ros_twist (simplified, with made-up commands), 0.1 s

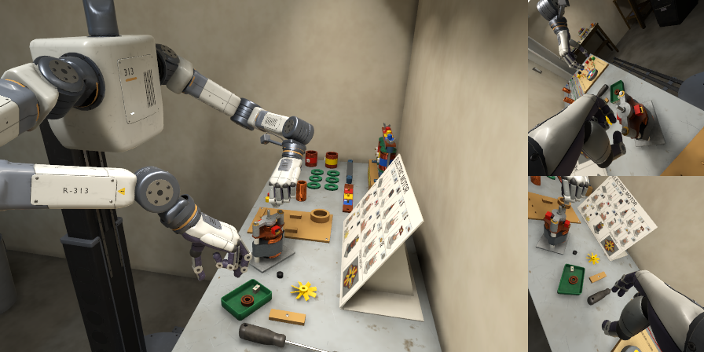R 440 -305 195, -2 -2 -100, 87 50 -3, 54, tips 15 12 124, 24 82 126, 6 81 126, -10 40 66, -21 39 59. L 493 62 157, 7 -2 -100, 25 97 0, 7, tips 18 -31 106, 18 -63 108, 7 -44 73, -10 -40 64, -21 -38 57. Base. Camera 668 -846 644, -22 89 -39, 97 24 -1

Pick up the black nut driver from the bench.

right_twist: {linear: {x: 0.000, y: 0.000, z: 0.000}, angular: {x: 0.00, y: 0.00, z: 0.00}}
right_gripper: {position: 0.054}
right_thumb: {thumb_x: 0.000, thumb_y: 0.000, thumb_z: 0.000}
right_index: {index_x: 0.000, index_y: 0.000, index_z: 0.000}
right_middle: {middle_x: 0.000, middle_y: 0.000, middle_z: 0.000}
right_ring: {ring_x: 0.000, ring_y: 0.000, ring_z: 0.000}
right_little: {little_x: 0.000, little_y: 0.000, little_z: 0.000}
left_twist: {linear: {x: 0.001, y: 0.000, z: 0.084}, angular: {x: 0.00, y: 0.00, z: 0.00}}
left_gripper: {position: 0.007}
left_thumb: {thumb_x: 0.000, thumb_y: 0.000, thumb_z: 0.000}
left_index: {index_x: 0.000, index_y: 0.000, index_z: 0.000}
left_middle: {middle_x: 0.000, middle_y: -0.002, middle_z: 0.011}
left_ring: {ring_x: 0.000, ring_y: 0.000, ring_z: 0.000}
left_little: {little_x: 0.000, little_y: 0.000, little_z: 0.000}
cmd_vel: {linear: {x: 0.000, y: 0.000}, angular: {z: 0.00}}
